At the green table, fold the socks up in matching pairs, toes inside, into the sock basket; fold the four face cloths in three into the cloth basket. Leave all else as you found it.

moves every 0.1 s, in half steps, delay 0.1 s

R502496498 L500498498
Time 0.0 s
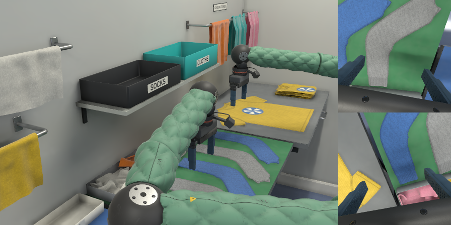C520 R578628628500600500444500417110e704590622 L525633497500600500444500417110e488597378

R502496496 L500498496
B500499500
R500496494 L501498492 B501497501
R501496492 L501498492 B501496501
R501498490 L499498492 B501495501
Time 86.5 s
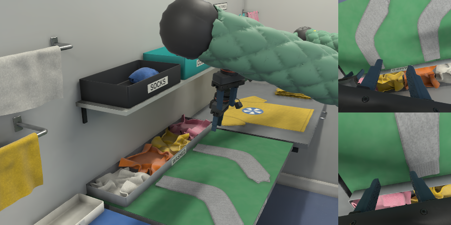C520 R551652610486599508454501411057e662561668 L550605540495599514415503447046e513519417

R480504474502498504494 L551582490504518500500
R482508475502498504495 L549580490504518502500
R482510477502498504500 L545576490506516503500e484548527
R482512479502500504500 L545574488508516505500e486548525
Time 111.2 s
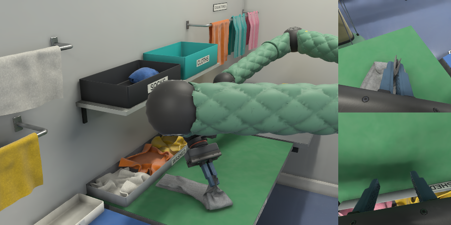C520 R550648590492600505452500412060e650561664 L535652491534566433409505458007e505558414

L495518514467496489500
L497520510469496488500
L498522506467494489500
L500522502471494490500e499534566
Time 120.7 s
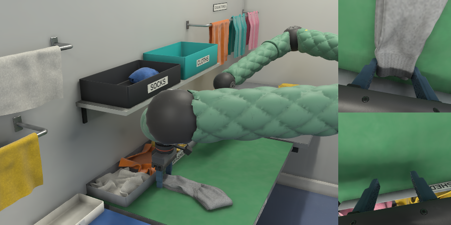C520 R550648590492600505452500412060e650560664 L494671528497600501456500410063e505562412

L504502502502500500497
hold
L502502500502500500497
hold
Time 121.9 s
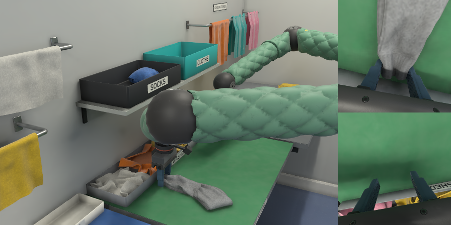C520 R550648590492600505452500412060e650560664 L494671528497600501457500410046e505562412

L502502500502500502497
hold
L504502502502500500497
hold
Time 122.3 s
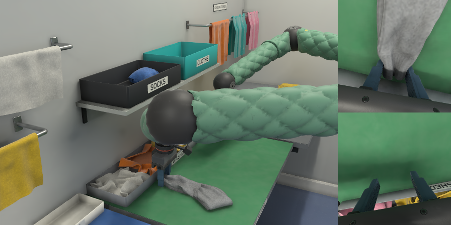C520 R550648590492600505452500412060e650560664 L494671527497600502457500410041e505562412

L504502502500500500497
hold
L502502502502500500497
hold
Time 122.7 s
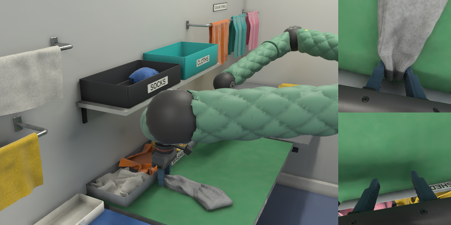C520 R550648590492600505452500412060e650560664 L494671528497600501457499410035e505562412

L502502500500500500497
hold
L502502500502500500497
hold
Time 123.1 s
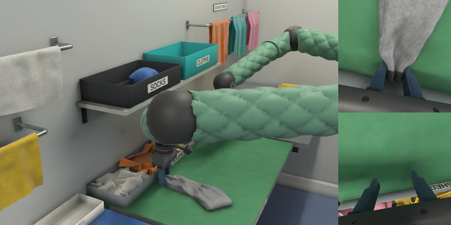C520 R550648590492600505452500412060e650560664 L494671528497600501456500410028e505562412

L502502500500500500497
hold
L502502502502500500497
hold
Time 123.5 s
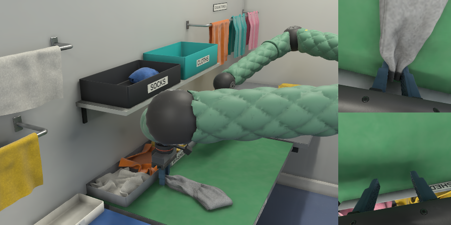C520 R550648590492600505452500412060e650560664 L494671528497600501456500410023e505562412

L502502500502500502497
hold
L502502502500500500497
hold
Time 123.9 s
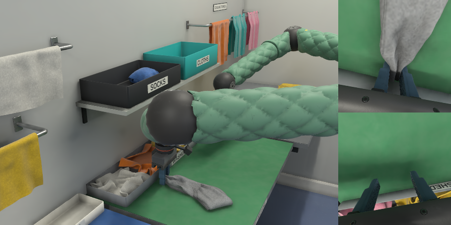C520 R550648590492600505452500412060e650560664 L494671528497600502456500410019e505562412

L502502502502500500497
hold
L502502500500498500497
L502500500502500502496
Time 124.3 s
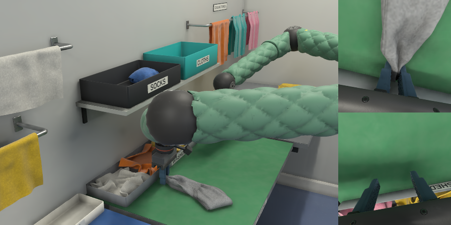C520 R550648590492600505452500412060e650560664 L494671528497600502456500410014e505562412

L504484500507504507500
L506468496513508513497e504488478
L511456491515510517497
L517454489516510519497
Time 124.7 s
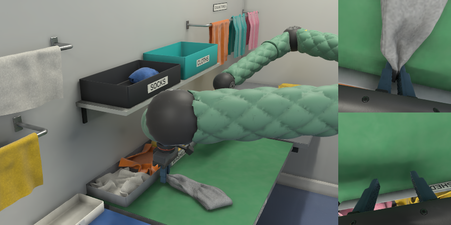C520 R550649590492600505452500412060e650561664 L494669528493600506454502411011e505561409

L521454486516510519500
L525460482515512517497
L526466478515512517500
L532468475516510519500e512498455
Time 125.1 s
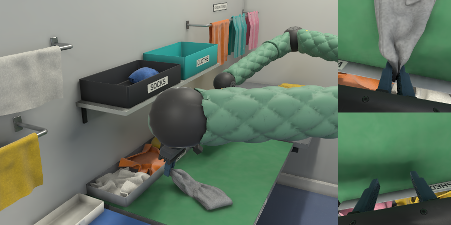C520 R550648590492600505452500412060e650561664 L498660525481596518447505416010e508557398

L536470475516510519500
L538470475515512517500
L542478470515512517500
L542478470515510517500
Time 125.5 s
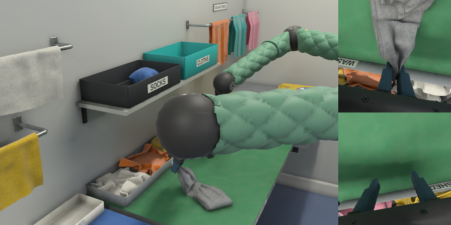C520 R550648590492600505452500412060e650560664 L505654520470590531439507421010e512557386

L544484470516512519500e520518450
L542488470516512519500
L542494470515512517500
L540498473515510517500
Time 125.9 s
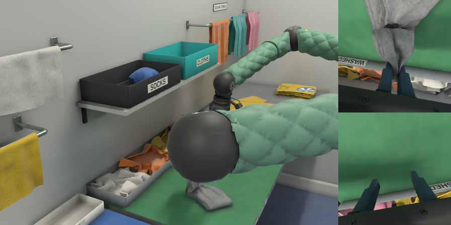C520 R550648590492600505452500412060e650560664 L513651513462582543432507427010e517561373

L538502475516510519500
L536506477516512519500
L532512479515512517500e523534466
L528516480516510519500
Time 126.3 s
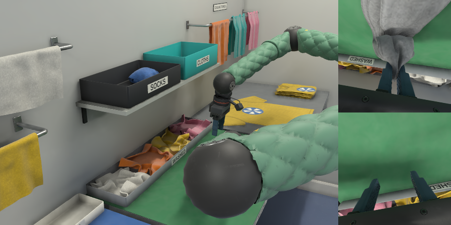C520 R550648590492600505452500412060e650560664 L521651508456571555426506433010e523569362

L523518484516510519500
L519524488516512519500
L515526493516512519500
L510526495513510517500
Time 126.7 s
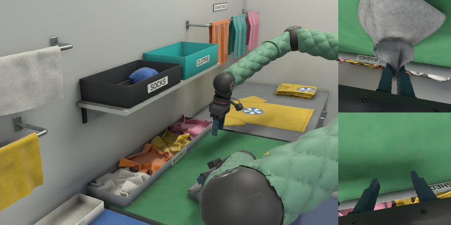C520 R550648590492600505452500412060e650560664 L525656504452558566421503439010e528577354

L506518498509508511500
hold
hold
hold
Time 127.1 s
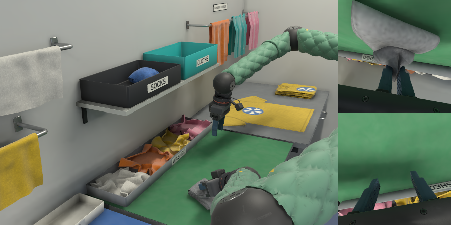C520 R550648590492600505452500412060e650560664 L526660503451550572417500444010e531582351

hold
hold
L504496502
L504496504
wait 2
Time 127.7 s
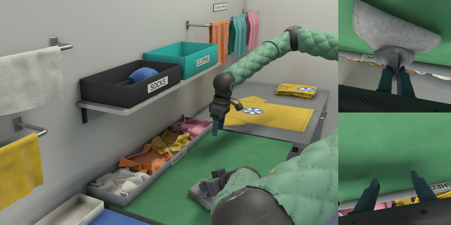C520 R550648590492600505452500412060e650560664 L527660504451550572417500444010e531582351

hold
L506498503500494500500
L511498507500486500500e479512532
L513498511500484500500e473514542
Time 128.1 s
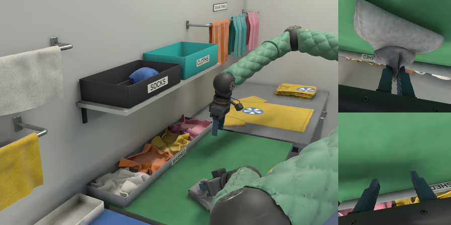C520 R550648590492600505452500412060e650560664 L527660504449550570419501441010e530583352

L513498511500484502500
hold
L506496503500496500500
L502496500
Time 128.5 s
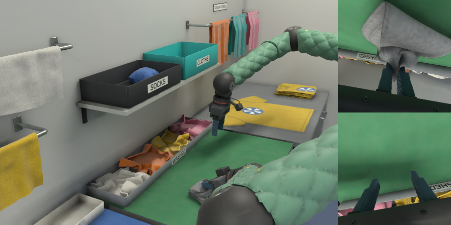C520 R550648590492600505452500412060e650560664 L529660506443550566425500434010e527586358

hold
L502498500500500500540
L502498500500500500540
L502498500498500500540
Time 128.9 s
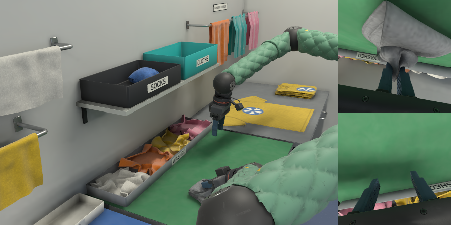C520 R550648590492600505452500412060e650560664 L529660506443550565425501434017e527586358

L502496500498500500540
L504496502500500502523
hold
hold
